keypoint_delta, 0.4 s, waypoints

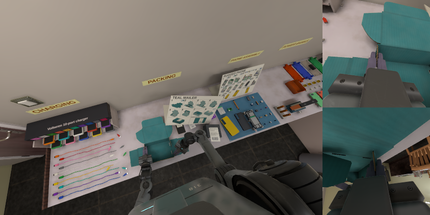R 117 961 -32, -41 76 -51, 80 2 -61, 6. L -133 944 4, -16 53 84, 98 -1 19, 7. Base. Head -20 69. Camera 1847, 0 93 36, 100 0 0

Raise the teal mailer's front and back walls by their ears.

R500502499504501498494501506 L502510502496507495509506498 B500500500
